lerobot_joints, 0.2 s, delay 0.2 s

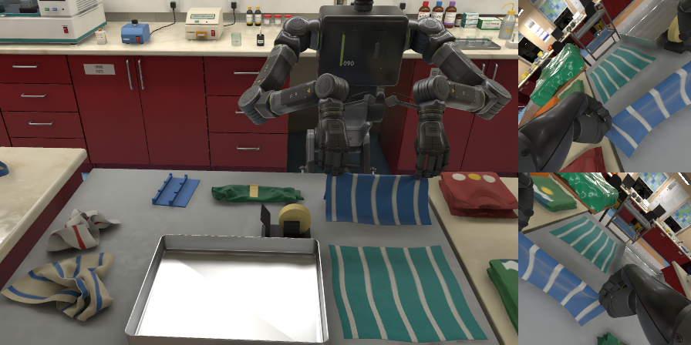R joints 58 25 -48 98 30 -89 44, 571 -116 924, 2 0 -100, 100 5 2, 0, tips 15 46 122, 19 58 125, 4 54 124, -13 51 121, -28 53 109. L joints 66 28 -60 96 36 -84 51, 573 103 923, 2 1 -100, -100 7 -2, 0, tips 19 -48 121, 23 -58 126, 5 -50 123, -13 -50 122, -28 -52 109. Torso joints 278. Base. Camera 1604 -273 1520, -86 -5 -51, -5 100 0
{"right_j1.pos": 58.0, "right_j2.pos": 25.0, "right_j3.pos": -47.7, "right_j4.pos": 97.6, "right_j5.pos": 30.3, "right_j6.pos": -89.1, "right_j7.pos": 43.6, "right_grip.pos": 0, "right_thumb_x.pos": 14.9, "right_thumb_y.pos": 46.1, "right_thumb_z.pos": 121.6, "right_index_x.pos": 18.5, "right_index_y.pos": 57.6, "right_index_z.pos": 125.4, "right_middle_x.pos": 4.3, "right_middle_y.pos": 54.0, "right_middle_z.pos": 124.1, "right_ring_x.pos": -12.6, "right_ring_y.pos": 50.6, "right_ring_z.pos": 121.3, "right_little_x.pos": -28.0, "right_little_y.pos": 53.0, "right_little_z.pos": 109.4, "left_j1.pos": 66.0, "left_j2.pos": 27.8, "left_j3.pos": -59.6, "left_j4.pos": 96.1, "left_j5.pos": 36.4, "left_j6.pos": -84.3, "left_j7.pos": 50.6, "left_grip.pos": 0, "left_thumb_x.pos": 19.5, "left_thumb_y.pos": -48.4, "left_thumb_z.pos": 121.2, "left_index_x.pos": 23.4, "left_index_y.pos": -58.4, "left_index_z.pos": 125.8, "left_middle_x.pos": 4.5, "left_middle_y.pos": -49.7, "left_middle_z.pos": 122.6, "left_ring_x.pos": -12.5, "left_ring_y.pos": -50.5, "left_ring_z.pos": 121.7, "left_little_x.pos": -28.0, "left_little_y.pos": -51.8, "left_little_z.pos": 109.1, "t1.pos": 278.0, "forward.pos": 0.0, "left.pos": 0.0, "turn_left.pos": 0.0}

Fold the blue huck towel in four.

{"right_j1.pos": 63.3, "right_j2.pos": 22.4, "right_j3.pos": -46.4, "right_j4.pos": 91.3, "right_j5.pos": 32.4, "right_j6.pos": -89.9, "right_j7.pos": 40.3, "right_grip.pos": 0, "right_thumb_x.pos": 20.3, "right_thumb_y.pos": 73.9, "right_thumb_z.pos": 105.5, "right_index_x.pos": 19.8, "right_index_y.pos": 36.1, "right_index_z.pos": 116.2, "right_middle_x.pos": 4.9, "right_middle_y.pos": 46.2, "right_middle_z.pos": 120.1, "right_ring_x.pos": -12.6, "right_ring_y.pos": 51.4, "right_ring_z.pos": 121.3, "right_little_x.pos": -27.9, "right_little_y.pos": 53.0, "right_little_z.pos": 109.4, "left_j1.pos": 70.4, "left_j2.pos": 25.5, "left_j3.pos": -57.9, "left_j4.pos": 90.8, "left_j5.pos": 39.0, "left_j6.pos": -85.5, "left_j7.pos": 47.1, "left_grip.pos": 0, "left_thumb_x.pos": 19.7, "left_thumb_y.pos": -73.8, "left_thumb_z.pos": 106.1, "left_index_x.pos": 19.5, "left_index_y.pos": -36.4, "left_index_z.pos": 116.2, "left_middle_x.pos": 4.8, "left_middle_y.pos": -45.4, "left_middle_z.pos": 120.1, "left_ring_x.pos": -12.5, "left_ring_y.pos": -50.4, "left_ring_z.pos": 121.7, "left_little_x.pos": -27.9, "left_little_y.pos": -51.8, "left_little_z.pos": 109.1, "t1.pos": 277.9, "forward.pos": 0.0, "left.pos": 0.1, "turn_left.pos": 0.0}
